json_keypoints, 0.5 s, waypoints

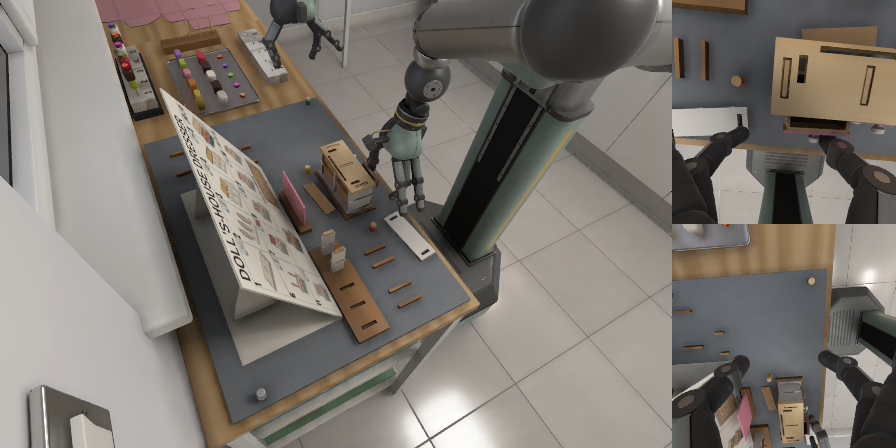R 460 -260 1004, -1 1 -100, -100 -1 1, 69, tips 0 -44 145, 23 102 129, 0 42 146, -23 103 129. L 398 56 880, 22 1 -98, 2 -100 -1, 69, tips 0 44 145, 23 -102 129, 0 -43 147, -23 -103 129. Base. Camera 761 483 1471, -30 -50 -81, -89 46 5
{"right": {"points": [461.1, -261.1, 1123.7, 504.3, -260.0, 1003.2, 415.3, -260.8, 1004.2], "thumb": [0.0, -44.4, 145.0], "index": [23.0, 102.2, 129.2], "middle": [0.0, 42.3, 146.2], "ring": [-23.0, 102.5, 129.1]}, "left": {"points": [372.2, 55.0, 997.6, 399.2, 11.8, 880.1, 397.6, 101.1, 880.9], "thumb": [0.0, 44.1, 144.9], "index": [23.0, -102.4, 129.0], "middle": [0.0, -42.8, 146.6], "ring": [-23.0, -102.7, 129.1]}, "base": [0.0, 0.0, 0.000]}

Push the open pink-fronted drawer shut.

{"right": {"points": [461.2, -261.1, 1123.7, 504.5, -260.1, 1003.2, 415.2, -260.9, 1004.2], "thumb": [0.0, -44.6, 145.2], "index": [23.0, 102.3, 129.2], "middle": [0.0, 42.1, 146.5], "ring": [-23.0, 102.6, 129.0]}, "left": {"points": [387.6, 55.7, 997.9, 414.7, 12.7, 880.4, 413.0, 101.8, 881.2], "thumb": [0.0, 44.0, 144.9], "index": [23.0, -102.0, 129.5], "ring": [-23.0, -102.0, 129.1]}, "base": [0.1, -0.1, 0.000]}
